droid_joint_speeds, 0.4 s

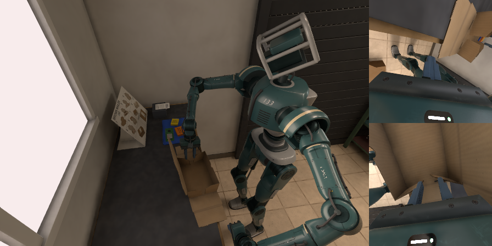R joints 83 26 -103 94 81 -63 -21, 471 -46 87, 9 19 -98, 100 1 9, 37. L joints 58 73 -96 80 142 -58 -24, 384 355 21, 2 -71 -70, 1 -70 71, 0. Torso joints 498. Base. Camera 610 671 944, -13 -76 -64, -97 22 -6

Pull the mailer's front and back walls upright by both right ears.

[-0.01, 0.00, 0.00, 0.00, 0.00, 0.01, 0.00, 0.69, 0.00, 0.00, 0.00, -0.01, 0.00, 0.00, 0.00, 1.00, 0.000, 0.000, 0.000, 0.000]
